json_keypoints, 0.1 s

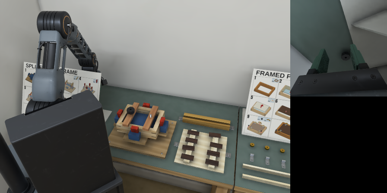R 382 -271 85, -1 0 -100, -47 88 0, 55. Base. Camera -705 49 882, 68 -40 -61, -53 -85 -4
{"arm": {"points": [382.9, -271.1, 204.7, 399.4, -304.0, 84.6, 364.3, -238.0, 84.9]}, "base": [0.0, 0.0, 0.000]}

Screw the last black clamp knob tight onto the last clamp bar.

{"arm": {"points": [419.5, -242.9, 185.2, 443.0, -271.5, 65.1, 395.8, -213.5, 65.3]}}
